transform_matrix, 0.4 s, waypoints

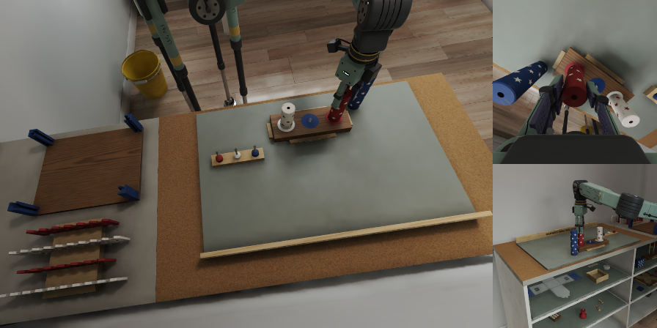R 696 152 135, 0 0 -100, 16 -99 0, 39. Base. Camera 935 -267 682, -37 15 -92, 54 84 -8
matrix: 0.988 0.157 -0.003 0.696 0.157 -0.988 0.001 0.152 -0.002 -0.001 -1.000 0.135; gripper: 0.039
base: 0.000 0.000 0.000

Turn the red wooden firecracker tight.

matrix: 0.647 0.762 -0.003 0.696 0.762 -0.647 -0.001 0.152 -0.003 -0.002 -1.000 0.136; gripper: 0.051
